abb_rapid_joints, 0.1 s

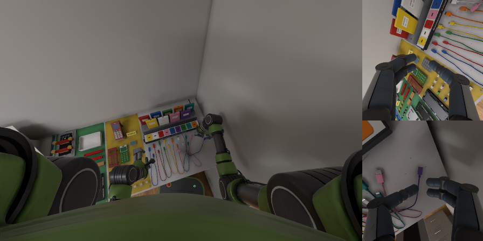R joints -9 0 90 25 -86 104, 445 -149 61, -7 -25 -97, -8 -96 25, 13, tips 0 -16 129, 12 15 130, -12 14 130. L joints 2 -54 142 14 -78 25, 258 218 203, 70 14 -70, -55 -52 -65, 25, tips 0 22 145, 12 -21 147, -12 -20 147. Torso joints 816. Base. Head 3 62. Camera 96 3 953, 47 2 -88, 5 -100 0
T_ROB_R: MoveAbsJ [-9.0,-0.1,90.0,25.2,-86.2,104.3], vmax, fine, tool0;
T_ROB_R: g_MoveTo 13.1;
T_ROB_R: Set_thumb [0.0,-15.7,129.4];
T_ROB_R: Set_index [11.5,14.8,130.3];
T_ROB_R: Set_middle [-11.5,14.4,130.4];
T_ROB_L: MoveAbsJ [2.4,-53.8,141.8,13.8,-78.1,24.9], vmax, fine, tool0;
T_ROB_L: g_MoveTo 25.4;
T_ROB_L: Set_thumb [0.0,21.9,145.3];
T_ROB_L: Set_index [11.5,-20.8,146.6];
T_ROB_L: Set_middle [-11.5,-20.4,146.6];
Set_torso [815.8];
Set_base [0.0,0.0,0.0];
Set_head [2.8,61.9];

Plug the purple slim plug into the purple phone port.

T_ROB_R: MoveAbsJ [-8.3,4.7,81.0,23.0,-85.0,103.6], vmax, fine, tool0;
T_ROB_R: g_MoveTo 12.4;
T_ROB_R: Set_thumb [0.0,-15.4,129.9];
T_ROB_R: Set_index [11.5,14.7,130.4];
T_ROB_R: Set_middle [-11.5,14.1,130.3];
T_ROB_L: Set_thumb [0.0,21.1,145.6];
T_ROB_L: Set_index [11.5,-20.7,146.8];
T_ROB_L: Set_middle [-11.5,-19.8,146.2];
Set_head [2.7,61.8];
